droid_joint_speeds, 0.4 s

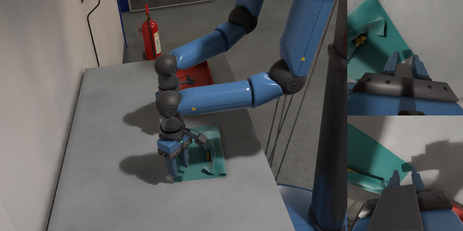R joints -31 17 70 0 -88 -14, 473 21 40, 0 0 -100, 71 -70 0, 34. L joints 4 6 85 0 -92 -49, 473 243 41, -1 0 -100, 70 71 0, 39. Torso joints 845. Base. Camera 452 1141 847, 1 -82 -57, -99 6 -11

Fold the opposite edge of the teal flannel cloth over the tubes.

[0.00, 0.00, -0.04, 0.00, 0.04, 0.00, 0.64, 0.01, 0.00, -0.04, 0.00, 0.04, -0.02, 0.64, 0.000, 0.000, 0.000, 0.000]
